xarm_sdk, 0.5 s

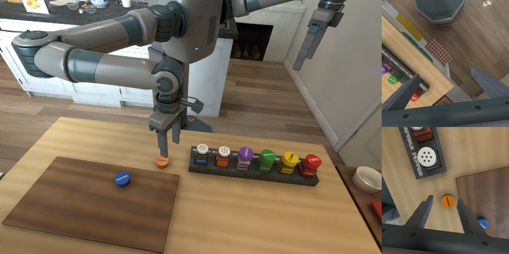R 391 -506 101, 0 0 -100, 21 -98 0, 60. L 585 -17 319, 0 0 -100, 0 100 0, 128. Base. Camera 703 -800 593, -45 58 -68, 75 65 5
right.set_servo_cartesian([391.4, -506.2, 101.2, 179.9, -0.2, 11.8])
right.set_gripper_position(398)
left.set_servo_cartesian([585.0, -16.9, 318.6, 179.9, -0.1, 180.0])
left.set_gripper_position(850)
base.move(0.0, 0.0, 0.0)

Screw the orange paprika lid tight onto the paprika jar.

right.set_servo_cartesian([366.7, -525.6, 48.3, 180.1, -0.1, 40.8])
left.set_servo_cartesian([585.7, -17.1, 318.4, 179.9, -0.1, 180.0])
